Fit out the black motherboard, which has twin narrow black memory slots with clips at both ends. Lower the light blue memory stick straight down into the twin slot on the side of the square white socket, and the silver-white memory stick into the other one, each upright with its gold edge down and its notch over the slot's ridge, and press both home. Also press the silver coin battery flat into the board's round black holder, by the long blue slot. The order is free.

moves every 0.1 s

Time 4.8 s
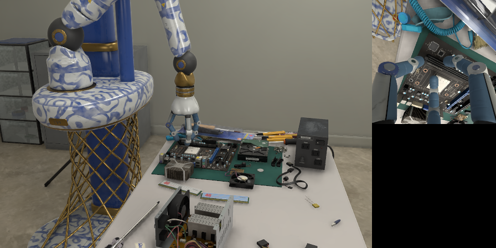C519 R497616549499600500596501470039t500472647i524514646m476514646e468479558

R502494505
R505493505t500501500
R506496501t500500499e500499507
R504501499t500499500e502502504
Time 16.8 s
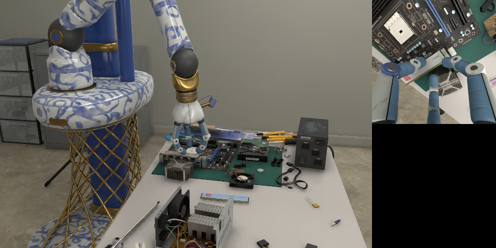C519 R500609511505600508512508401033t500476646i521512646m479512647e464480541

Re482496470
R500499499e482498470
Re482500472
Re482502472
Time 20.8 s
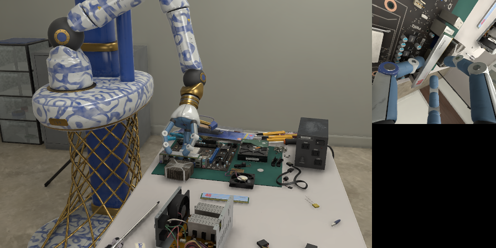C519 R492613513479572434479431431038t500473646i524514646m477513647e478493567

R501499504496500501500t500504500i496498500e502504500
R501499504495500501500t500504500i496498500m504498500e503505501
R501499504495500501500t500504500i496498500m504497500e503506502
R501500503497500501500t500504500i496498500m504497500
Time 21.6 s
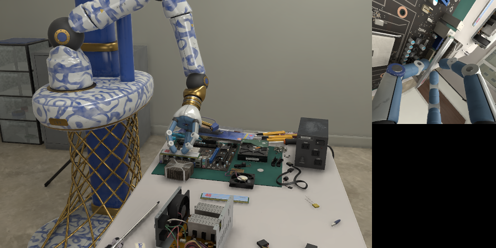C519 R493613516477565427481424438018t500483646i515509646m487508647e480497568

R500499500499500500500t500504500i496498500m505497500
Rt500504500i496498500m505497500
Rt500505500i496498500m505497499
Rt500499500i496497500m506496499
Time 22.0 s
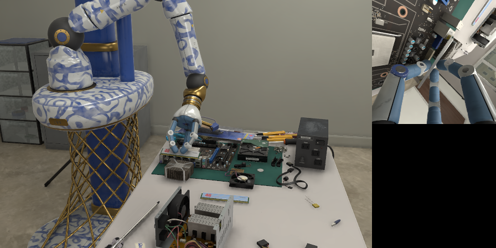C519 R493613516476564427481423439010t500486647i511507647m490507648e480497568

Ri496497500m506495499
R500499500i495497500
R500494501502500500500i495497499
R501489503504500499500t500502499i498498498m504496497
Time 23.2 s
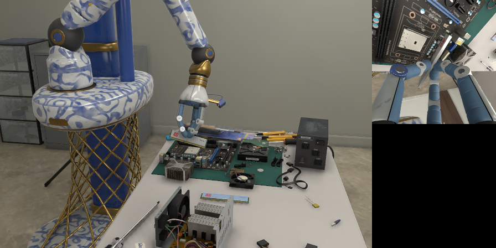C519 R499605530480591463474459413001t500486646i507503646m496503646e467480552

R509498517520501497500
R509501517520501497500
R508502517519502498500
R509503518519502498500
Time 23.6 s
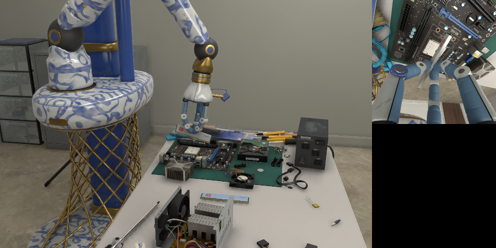C519 R503605538483598490472485405001t500486646i507503646m496503646e463480540

R509503517520502497500
R508502516519502497500e493513466
R505501510512501498500e495510477
hold
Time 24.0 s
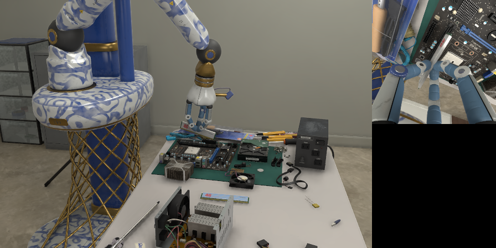C519 R507605545487598514470509405001t500486646i507503646m496503646e461484528

hold
hold
hold
hold
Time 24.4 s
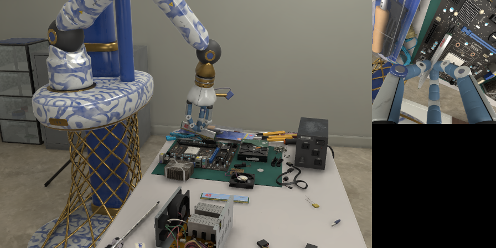C519 R507605545487598514469510405001t500486646i507503646m496503646e461484528

R499505502496500498500
R499510503493500496500
R499511504491500495500
R499510503491501495500
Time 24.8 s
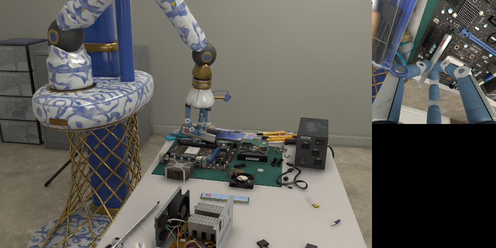C519 R507610546493600504469502405001t500486646i507503646m496503646e463483534

R499506502
R500501501498500499500
hold
hold
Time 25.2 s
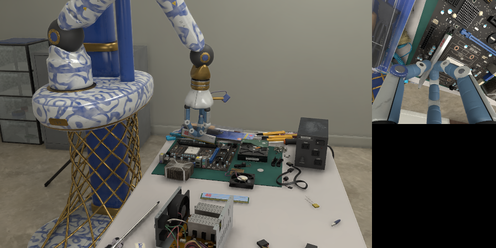C519 R507611547494600501469499405001t500486646i507503646m496503646e464482538

R500501500
R500502500
R500502500500500499500
R500502499
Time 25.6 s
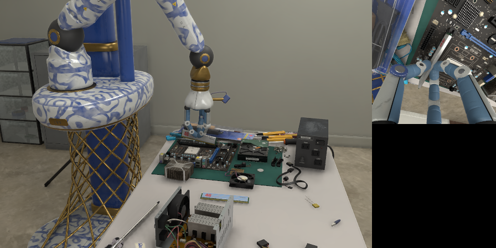C519 R507611547495600501469500405001t500486646i507503646m496503646e465482538

hold
R500500500501500500500
hold
hold
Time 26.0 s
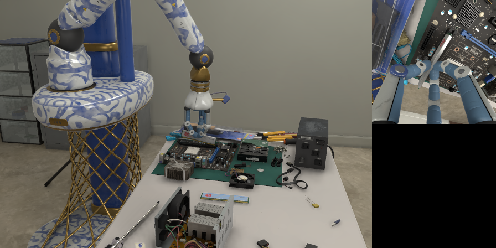C519 R507612547495600502469500405001t500486646i507503646m496503646e464482537

R500502500499500498500
R500503500498499495500
R498504501497499494500
R498505502496500494500
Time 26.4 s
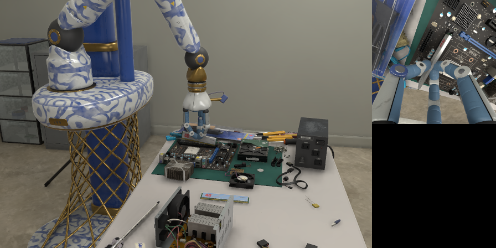C519 R507613547502600499470499405001t500486646i507503646m496503646e464481540

R498506502496500495500
R499506502496500496500
R499507501497500497500
R499508501498500498500
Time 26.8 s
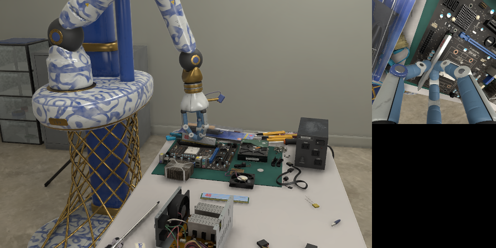C519 R507614547508599494470496405001t500487646i507503645m496503646e466479547

R499509501498500499500m516490489
R499510501498500499500
hold
hold
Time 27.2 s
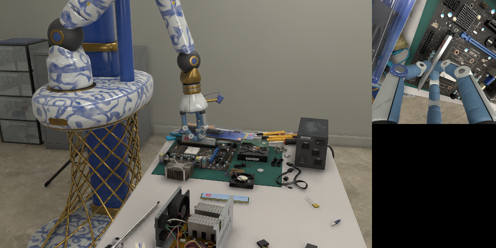C519 R506615547510599492470495405001t500487645i507503645m497503646e467479551

hold
R500507500
R500508499
R500509499
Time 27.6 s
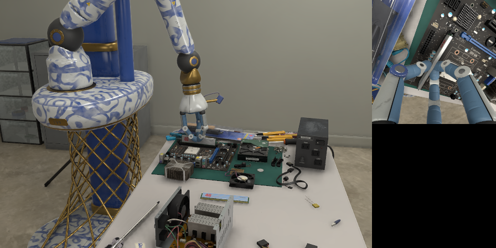C519 R506615547510599492470495405001t500487645i507503645m496503646e467479551

R500509500
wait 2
R500507499t500508497i488493493m512492492
R500505499t500503499i496498498m504497498
R500503499t500499500i501500500m499500500
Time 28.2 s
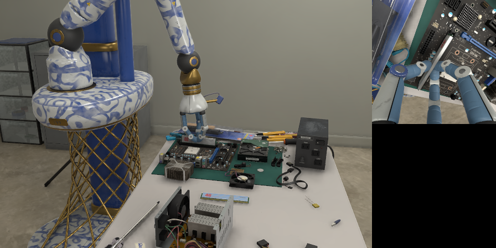C519 R506616547510599492470495405002t500487645i507504646m496504647e467479551

R500501500t500499500i501501500m499501500
R500498500t500498500i501501500m499501500
R500493500t500498499i502501499m498501499
R500485499t500494500i506503500m494503500
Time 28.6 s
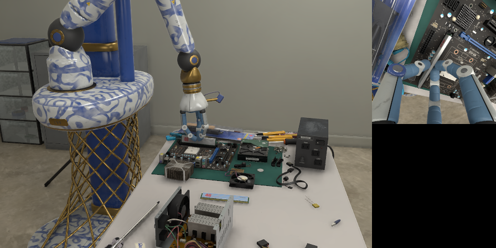C519 R506614547509599492470495405007t500484645i510505646m494505646e466479551

R500479497500499500500t500488500i511506500m485507499
R502477487499496499500t500486501i513508501m483508500
R505479475498494498500t500491501
R508484462498491496500t500498501i506504501
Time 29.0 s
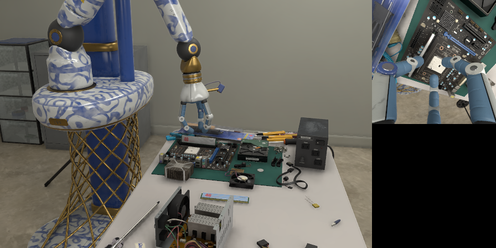C519 R508605542511599491474494404036t500471646i521512646m479512646e459473547

R510490453497488495500i503502500e485499468
R511491449497487494500
R510491450497487494500
R510492450497487494500
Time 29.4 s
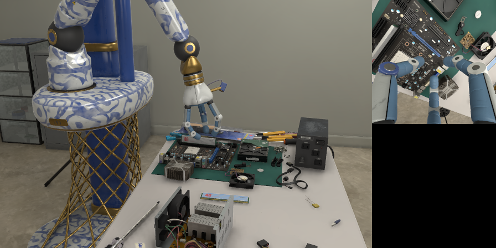C519 R513600518522597490495491401039t500472647i524514646m476514646e452473532

R510495450497487494500
R510499449497489494500
R510504450497490495500
R511509450497491496500
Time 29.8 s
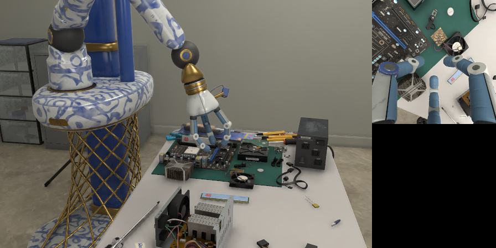C519 R518601496531595490511486402039t500472647i524514646m476514646e445480516

R511511450497491496500
R510512451498491496500e484535461
R510512451498492496500e483539463
R510513450498492496500
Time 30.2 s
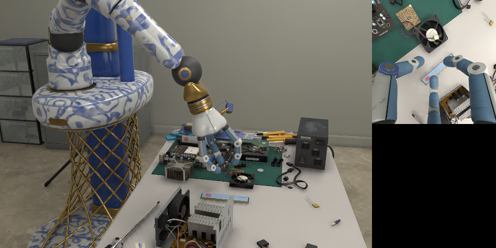C519 R522605477536593492521483404039t500472647i524514646m476514646e439495499

R510512454497492496500
R506507472498495497500
R502502491
hold
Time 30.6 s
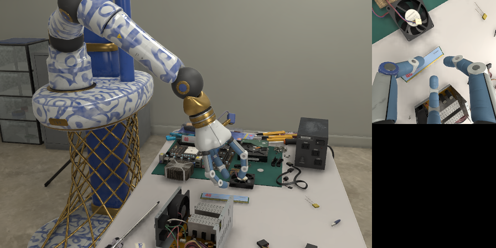C519 R524608464540591493528480406039t500472647i524514646m476514646e435507492

hold
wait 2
R501500501
hold
R500499501
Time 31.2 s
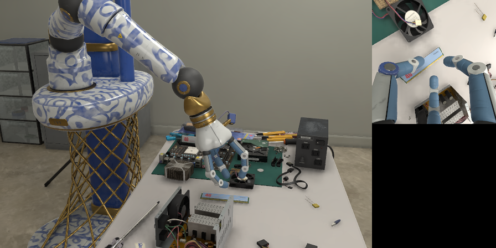C519 R525608464540591492528480406039t500472647i524514646m476514646e436506493

hold
hold
hold
R498511496t500502500i498499500m502499500
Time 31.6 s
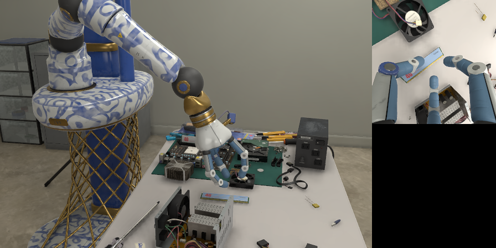C519 R525608464540591492528480406039t500472647i524514646m476514646e436506493

R497522493500500499500t500506498i493496498m507496498
R498523495t500502499i498499499m502499499
R499517498t500506498i493496497m507496497
R500511500t500498501i503501501m497502501
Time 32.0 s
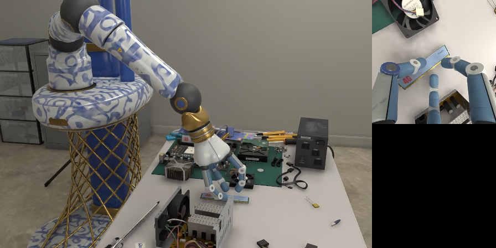C519 R524617462541591492528480406028t500477645i519511645m482511644e437512491

R500507501
R500503501i504502502
Rm498501501
hold
R499500500
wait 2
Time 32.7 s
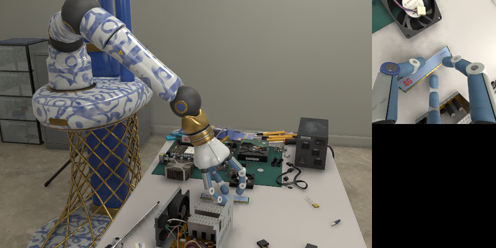C519 R524619462541591492528479406035t500474646i522512646m477513646e437513491

hold
R499500499
hold
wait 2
R500501501500499500500t500504500i496498500m504498500
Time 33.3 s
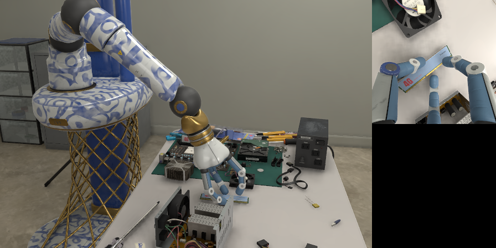C519 R524619462541591492528480406035t500475646i522512646m478513646e437513491

R500502502500498500500
R499503501t500504500i496498500
R499503500t500504500i496498500m504497500
Ri496498500
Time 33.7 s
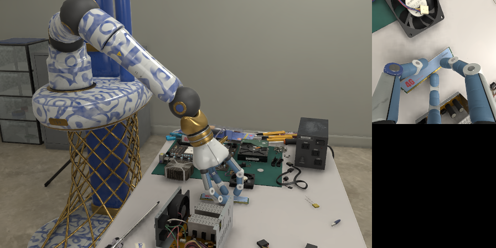C519 R523619463541591493529480407025t500480646i518510647m482511646e436514490

Rt500498501m503497500
Rt500501500i497498499m502497499
Rt500505498i494496497m507495497
Rt500509497i490494495m510493495
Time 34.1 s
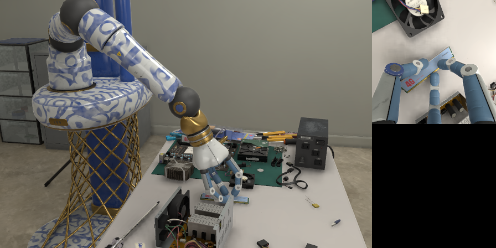C519 R523619463541591493529480407021t500480646i514508646m484511646e436514490

Rm510493495
R500501501
R500494501i498499499
R499485502
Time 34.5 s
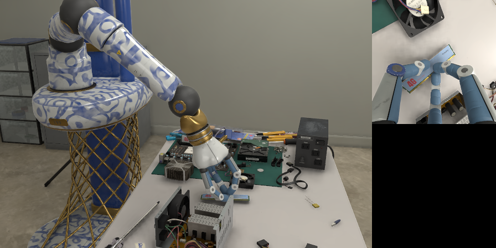C519 R523618463541591493529480407011t500483646i506503642m488512645e436513491

R497475505t500504498i502501501m505493497
R494470510t500502499i505503502m500495499e490475504
R489475518501501500500t500501499e488473505
R484484526502502500500m499496499e490471508
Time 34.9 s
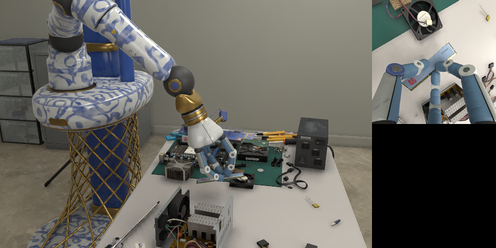C519 R519607469542591493528480406014t500482646i510505643m488510645e432502493

R481492534503502500500t500503499i501501501m501496499
R477497538504502499500t500505498i499500500m502496498
R476499539504502499500i497499499m504495498
R476500540504502500500t500506497i496498498m505494497
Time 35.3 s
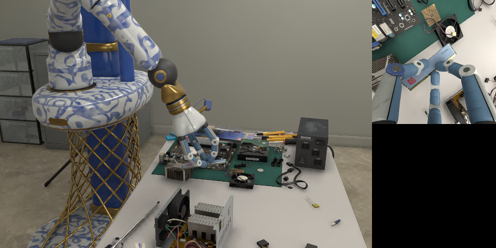C519 R511605483543590496525484405014t500482646i510506644m488510645e430489499

R477500540504502500500t500507497i496498498m506494496
R477500539504502499500
R477501539504502499500
R478502537503502500500t500505498i501500501m502494498
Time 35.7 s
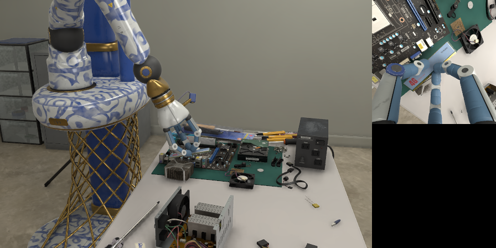C519 R499606503544590499521489403010t500482646i506504642m490511644e434478509

R481503532t500502499i505502502m499496500
R485505526501500500500i506503502m498496500
R492504514501500500500t500502499
R498501504501500501500
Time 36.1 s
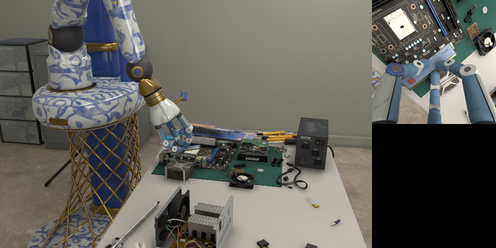C519 R494607512544590500520490403016t500482646i511506644m487510645e440474517

hold
R500500500
hold
hold
R501505501502500507500
